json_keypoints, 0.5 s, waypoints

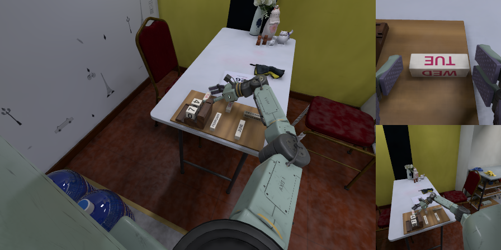R 861 329 758, -14 85 -50, 99 16 0, 83. Base. Head 33 49. Camera 221 43 1326, 55 36 -75, 55 -84 0
{"arm": {"points": [877.5, 227.1, 818.1, 809.8, 320.9, 757.5, 911.8, 337.7, 757.7]}, "base": [0.0, 0.0, 0.000], "head": [0.577, 0.852]}

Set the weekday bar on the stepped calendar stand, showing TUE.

{"arm": {"points": [877.4, 227.3, 818.1, 820.7, 323.0, 757.4, 900.8, 336.1, 757.6]}, "base": [-0.1, 0.0, 0.000], "head": [0.579, 0.851]}
